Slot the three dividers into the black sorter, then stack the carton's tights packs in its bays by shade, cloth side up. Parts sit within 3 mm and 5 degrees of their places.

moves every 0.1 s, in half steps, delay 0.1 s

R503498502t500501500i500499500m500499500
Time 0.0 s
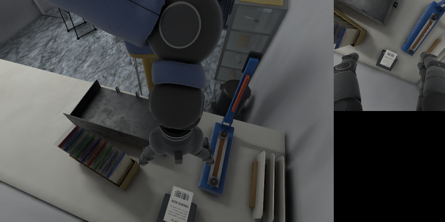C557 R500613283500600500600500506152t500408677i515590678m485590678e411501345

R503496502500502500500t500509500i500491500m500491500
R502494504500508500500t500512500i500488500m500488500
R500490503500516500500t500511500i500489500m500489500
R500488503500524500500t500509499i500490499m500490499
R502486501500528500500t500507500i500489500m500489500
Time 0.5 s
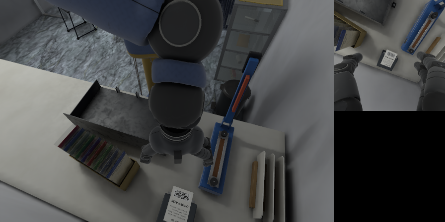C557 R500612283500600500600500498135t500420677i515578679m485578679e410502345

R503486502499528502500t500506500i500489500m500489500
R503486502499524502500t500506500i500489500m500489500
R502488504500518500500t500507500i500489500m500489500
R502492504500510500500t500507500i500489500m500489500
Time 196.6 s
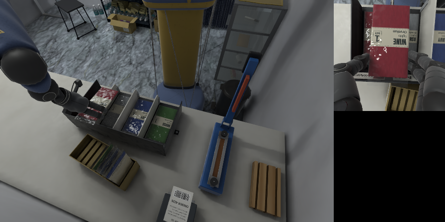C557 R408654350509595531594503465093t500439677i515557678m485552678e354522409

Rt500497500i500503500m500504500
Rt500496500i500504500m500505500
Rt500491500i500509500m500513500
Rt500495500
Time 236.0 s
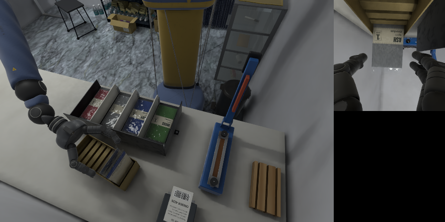C557 R434645295582535454549500587114t500431677i515568678m485567678e339552427

R500498500498500499500
hold
hold
hold
hold
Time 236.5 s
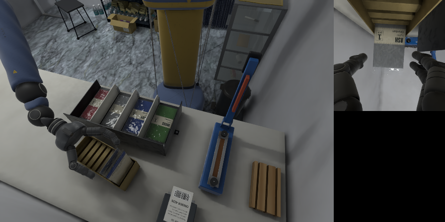C557 R434646295582534454549500587114t500431677i515568678m485567678e339552427

R507498500
R512500497
R521504491
R527506487498500499500
R532508486
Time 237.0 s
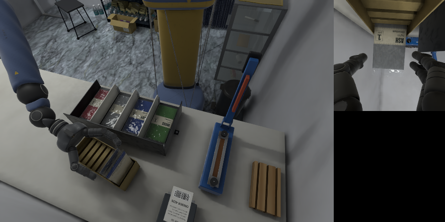C557 R436647293582534454549500587114t500431677i515568678m485567678e341554425

R529510487500500497500
R523506492
R515502496
R508496499498502499500
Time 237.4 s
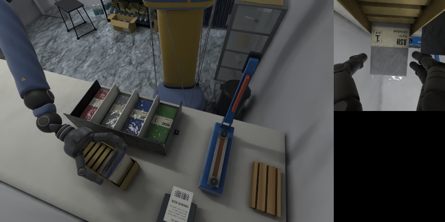C557 R441649291583532454549499587114t500431677i515568678m485567678e344557422

hold
hold
Rt500505500i500496500m500497500
Rt500513500i500488500m500489500
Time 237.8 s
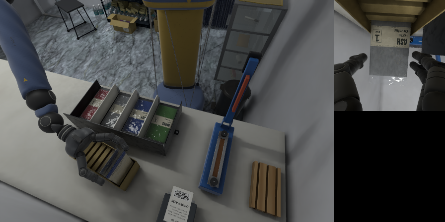C557 R442649290583532453549500587114t500431677i515568678m485567678e344557422

hold
Ri500488500m500489500
Rt500494500i500499500m500501500
Rt500497500i500497500m500501500
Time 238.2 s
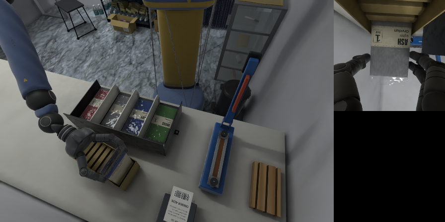C557 R442649290583532453550500587095t500440677i515559678m485557678e344558422

Rt500503500i500495500m500498500
Rt500511500i500490500m500491500
Rt500511500i500490500
Rt500510500i500488500m500492500
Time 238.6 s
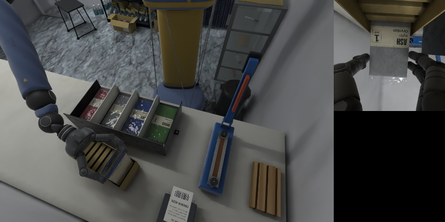C557 R442649290582532453550500587095t500439677i515558678m485556678e344558422

Rt500511500i500488500
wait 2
R502486501
R502472501e501484496
R502446501e493472503
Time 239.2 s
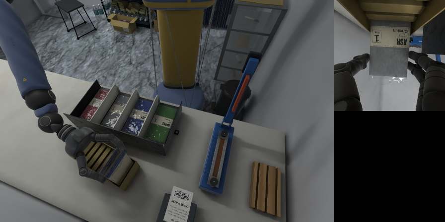C557 R442647290582532453550499587093t500439677i515557678m485553679e343556422

R503426502e488462506
R501410506502500501500e480458518
R500400507503500502500e478452521
R495402511508504503500e478442521
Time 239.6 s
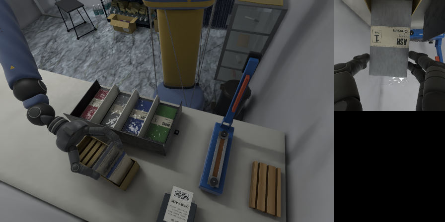C557 R441630291582533453550499586093t500439677i515557678m485553678e339546426

R496416516514508505500e478440524
R489432522519512508500
R487442528525514510500
R484456533528518513500
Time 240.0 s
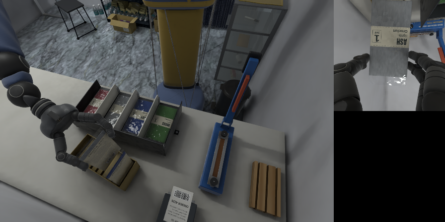C557 R439617294577541451556492582093t500439677i515557678m485553678e335536430

R484458533531518512500
R483466534532518513500
R485472534532518513500
R490480535531520515500
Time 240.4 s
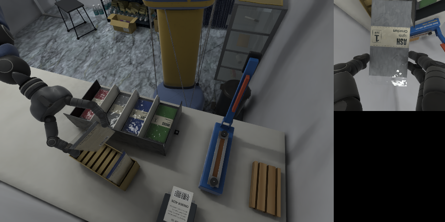C557 R435610302565559452569479569093t500439677i515557678m485553678e331523437

R493488534531520515500
R497498532532520513500e513460485
R498506533532520513500e518462478
R501514533532520513500e524466470
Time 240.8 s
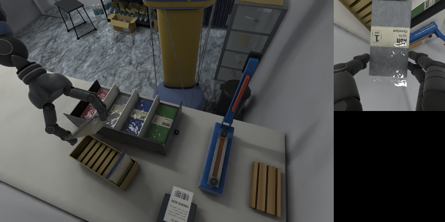C557 R432609309553574458581472552093t500439677i515557678m485553678e333515436

R503522534532520513500
R504524532532520513500
R505526533532520513500
R505524533531520515500
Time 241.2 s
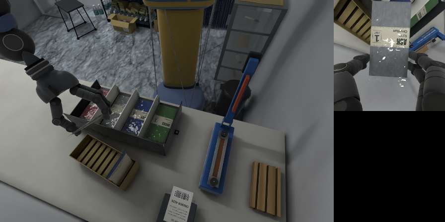C557 R432614315542585467589470535093t500439677i515557678m485553678e337511431

R505526533531520515500
R507528532532520513500
R507532532532520513500e545488448
R508534533532518513500e549488446
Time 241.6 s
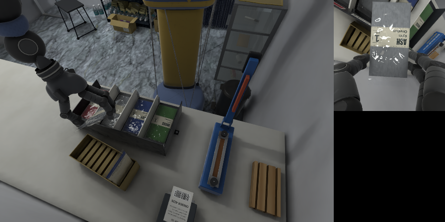C557 R432622323529594484595473512093t500439677i515557678m485552678e346506420

R508536533532520513500e549496446
R508540533532520513500e549506446
R508542533531520512500e551510446
R511542533531520512500
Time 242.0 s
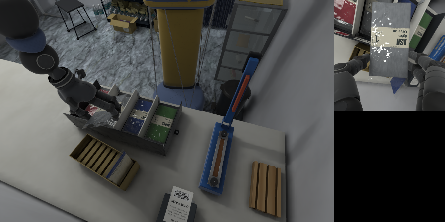C557 R433630330520598502598480493093t500439677i515557678m485552678e355506410

R510544534532520513500
R510546534532520513500
R509544531529520514500
R507540527526518511500
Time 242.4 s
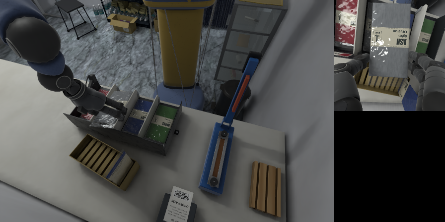C557 R435640337514597521596492475092t500439677i515557678m485552678e365511400

R507532525523514509500
R506524519517510507500
R503512512509506504500
R503504507
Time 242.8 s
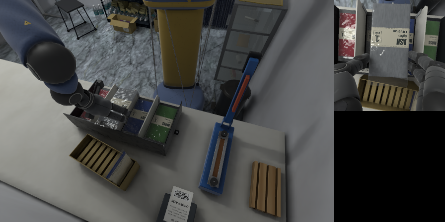C557 R435646340511594532594500467092t500439677i515557678m485552678e371515394

R501500506502500501500
hold
hold
R503502502499500502500
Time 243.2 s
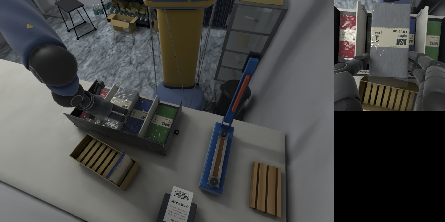C557 R435646341511594533594501467092t500439677i515557678m485552678e371515394

R503508502e506506495
R503516502496502502500e502510497
R503524502495502504500e502512497
R502526504
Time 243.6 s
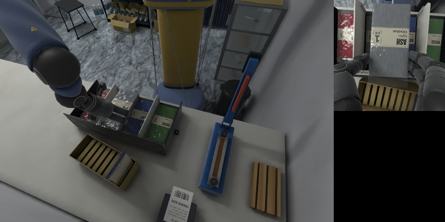C557 R436650341510595531594502466092t500439677i515557678m485552678e372516394

R503522502496500502500
R502512501
R503508502t500508500i500491500m500497500
Rt500503500i500497500m500499500
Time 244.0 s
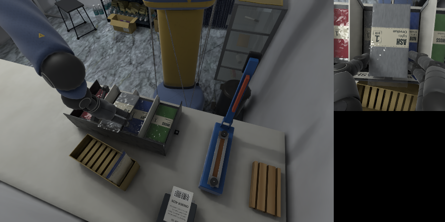C557 R436654341509595529594502466092t500439677i515557678m485552678e372518393

Rt500499500i500501500m500501500
Rt500498500i500502500m500503500
Rt500497500i500503500m500504500
Rt500496500i500504500m500505500
Rt500491500i500510500m500514500
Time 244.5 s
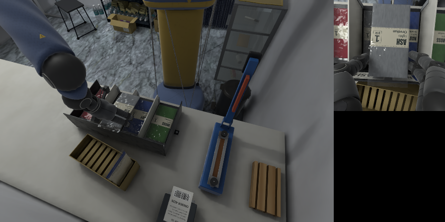C557 R436654341509595529594502466098t500436677i515559678m485555679e372519393

Rt500495500i500508500
hold
hold
hold
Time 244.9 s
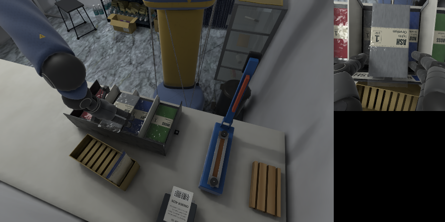C557 R436654341509595529594502466114t500431677i515567678m485567679e372519393

hold
R500496503
R502490504
R504482508
R507470515
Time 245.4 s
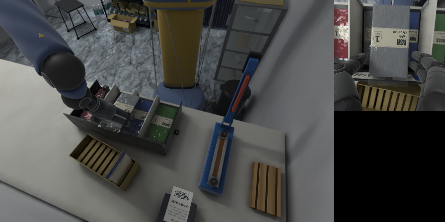C557 R436653341509595529594502466114t500431677i515567678m485568679e372518394

R509462521496500502500
R514468532487500505500
R517482544477500508500
R521496557469498509500e462488532
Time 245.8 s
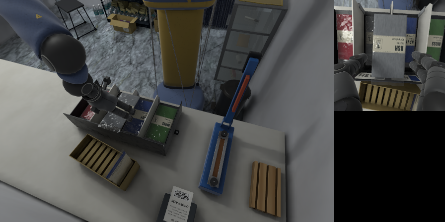C557 R438648347505598521594502465114t500431677i515567678m485568679e365514399

R524502559465498512500
R526506560465500512500
R526510560469500509500
R524510559475498507500
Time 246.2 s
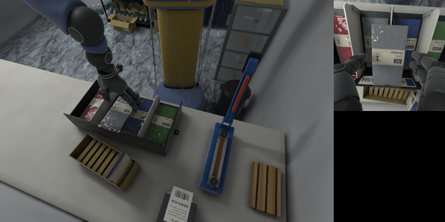C557 R442649357498600499594502466114t500431677i515567678m485568679e361512403

R524510556485498504500e500508500
R520512551493500503500e502508497
R516510543e502510497
R512506531
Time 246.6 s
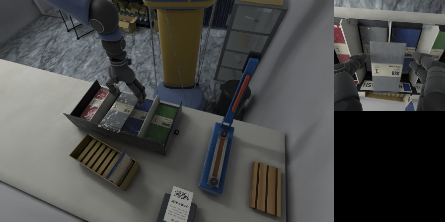C557 R446652367495599489594501466114t500431677i515567678m485568679e361514403

R508502520
R505500511
hold
hold
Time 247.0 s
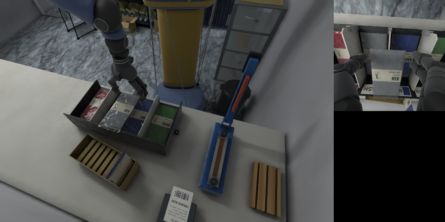C557 R447653371495599489594501466114t500431677i515567678m485568679e361515402

hold
R502500501
R500504503
R499510502
R499512502
R499510502
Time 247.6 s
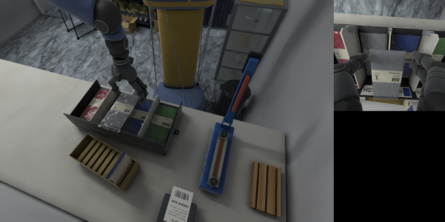C557 R447654371495599489594501466114t500431677i515567678m485568679e361516402

hold
R500500503
Rt500505500i500496500m500497500
Rt500513500i500489500m500489500
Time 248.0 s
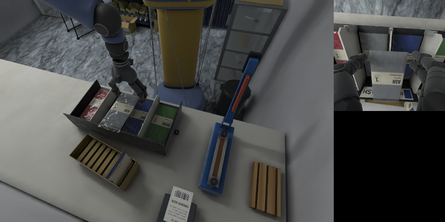C557 R446656371495599489594501466114t500431677i515567678m485568679e361517402

Ri500488500
Ri500488500m500489500
Rt500494500i500500499m500501500
Rt500498500i500498500m500499500
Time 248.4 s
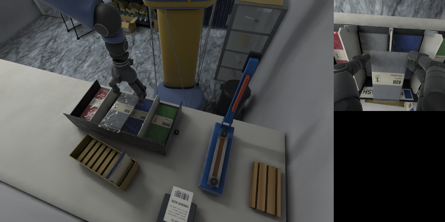C557 R446656371495599489594501466097t500439677i515558678m485559678e361517402

Rt500504500i500497500m500497500
Rt500511500i500490500m500491499
Rt500511500i500490500
Rt500510500i500489500m500490500
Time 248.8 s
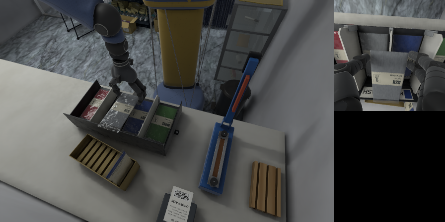C557 R446656371495599489594501466095t500439677i515557678m485557678e361517402

Rt500511500
hold
Rt500512500m500492500
hold
R503494502
R503492502
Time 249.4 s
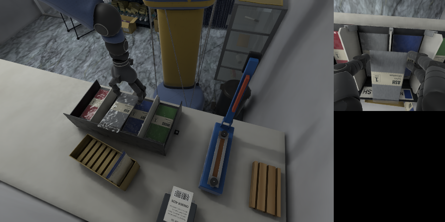C557 R446656371495599489594501466095t500438677i515556678m485556678e361517402

R504486505
R503480510
R500476517501498498500
R496476529503498500500
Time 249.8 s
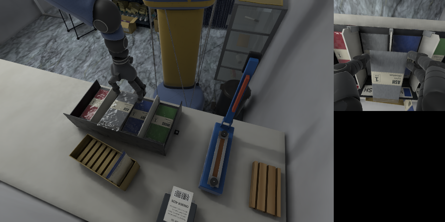C557 R446653372495599489594501466095t500438677i515556678m485556678e360516403

R485482551506500499500e470490528
R477488572507500497500e459496540
R473496586510498497500e452504547
R477502590510498497500e457512543
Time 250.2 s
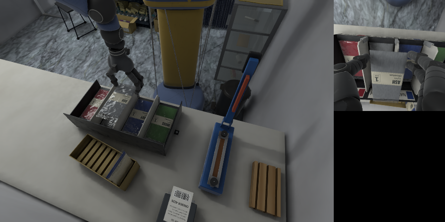C557 R443650383497600493594501467095t500438677i515556678m485556678e355514408

R492506580
R505512568504500498500
R511528547503500500500
R512542528e493552500
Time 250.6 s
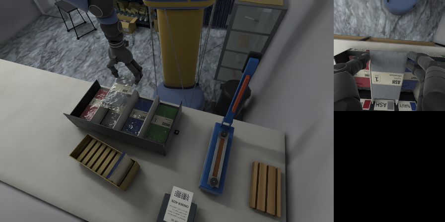C557 R442654400499600497595500468095t500438677i515556678m485556678e349518413

R506558509e492578501
R500566497
R496560495
R499548494
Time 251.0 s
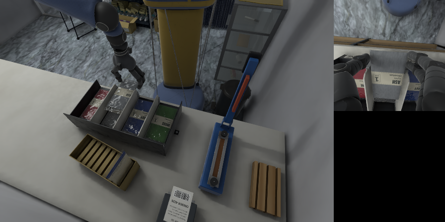C557 R441667400498600498595501468095t500438677i515556678m485556678e349531413

R501530498
R503516500
R502506501
hold
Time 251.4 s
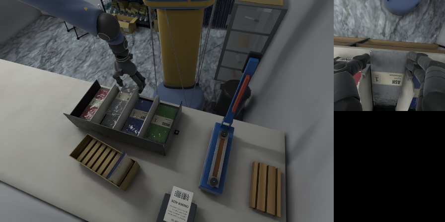C557 R441672400498600498595501468095t500438677i515556678m485556678e349535412

hold
hold
R502500501
R501504498502500501500
R501506498
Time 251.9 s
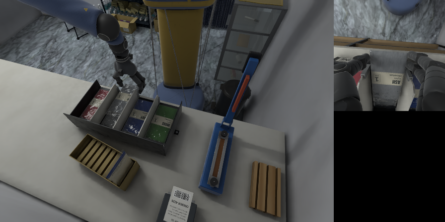C557 R441673399498600498595501468095t500438677i515556678m485556678e349536412

R501504498503500500500t500509500i500493500m500494500
Rt500503500i500498500m500498500
Rt500499500i500501500m500501500
Rt500498500i500502500m500502500
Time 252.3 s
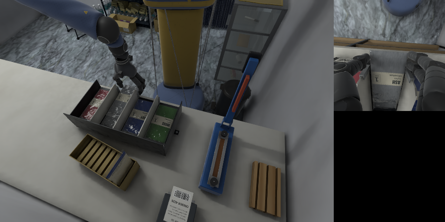C557 R441674399498600499595501468096t500438676i515556678m485556678e349536412

Rt500497500i500503500m500503500
Rt500496500i500504500m500504500
Rt500492500i500510500m500510500
R502498501t500495500
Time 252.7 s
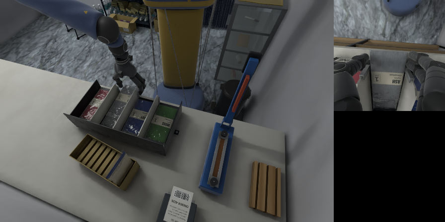C557 R441674399498600499595501468103t500434677i515560678m485560678e349536412

Rt500498500m500506500
hold
hold
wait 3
R506496512
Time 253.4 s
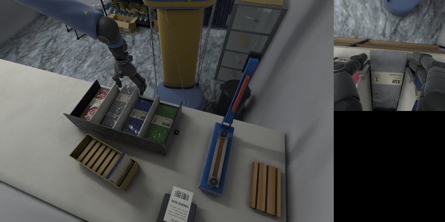C557 R441674399498600499595501468114t500431677i515568678m485567678e349536412

R511496525e501498498
R518494550500502500500
R520494568
R504494577
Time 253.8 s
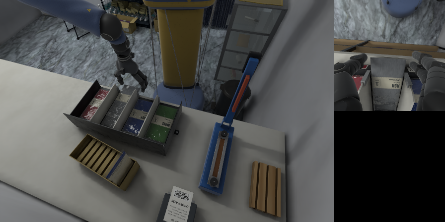C557 R443673406499600499594501467114t500431677i515568678m485567678e350536411

R477494570503502500500e450536560
R444496551e421530596
R423498531e413510610
R439498503e439496582
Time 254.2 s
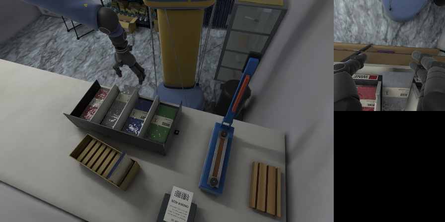C557 R436673418499600500594501466114t500431677i515568678m485567678e342542421

R468498479e472490539
R487498466
R491498461
R490498463499500502500
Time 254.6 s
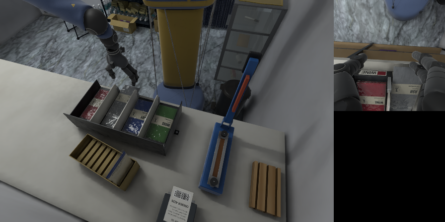C557 R429673413499600501594501466114t500431677i515568678m485567678e335540431

R487498463
R487498466
R488496465
R491496464e496490502
